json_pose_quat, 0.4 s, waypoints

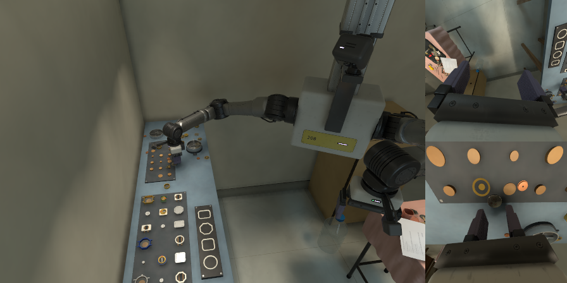R 203 -686 44, -1 0 -100, -78 -63 0, 37. L 580 62 386, 0 0 -100, 0 -100 0, 94. Camera 1078 -129 914, -74 -30 -60, -36 93 -1
{"right": {"position": [0.203, -0.686, 0.044], "rotation": [0.001, -0.903, 0.431, 0.004], "gripper": 0.037}, "left": {"position": [0.580, 0.062, 0.386], "rotation": [0.000, -1.000, -0.001, 0.000], "gripper": 0.094}}

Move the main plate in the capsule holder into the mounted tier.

{"right": {"position": [0.203, -0.685, 0.025], "rotation": [0.001, -0.902, 0.432, 0.003]}}
